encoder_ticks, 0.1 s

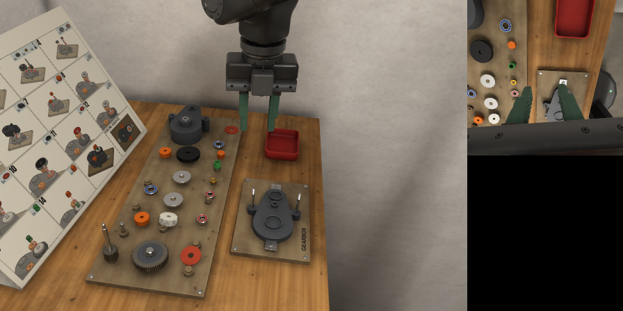R joints -7 39 82 0 60 41, 580 -4 124, 0 0 -100, -56 -83 0, 36. Torso joints 495. Camera 128 360 498, 65 -45 -61, -56 -83 2
1972,2488,2977,2048,2729,2510,36,495

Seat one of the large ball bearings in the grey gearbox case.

1976,2567,2862,2048,2766,2540,36,495
